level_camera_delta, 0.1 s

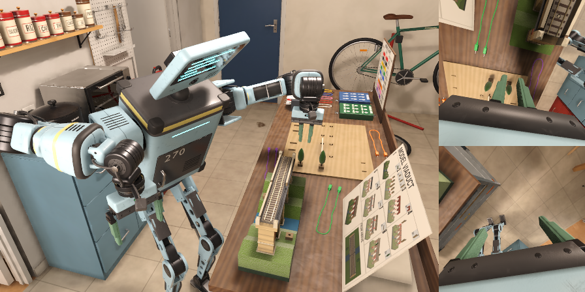R -233 573 625, 0 100 0, -74 0 -67, 110. L 302 583 1093, -2 100 0, -95 -2 32, 22. Base. Camera 788, -2 48 88, 100 5 0

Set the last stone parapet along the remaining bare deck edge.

R500500500500500500500 L527517545501499500500 B500500500
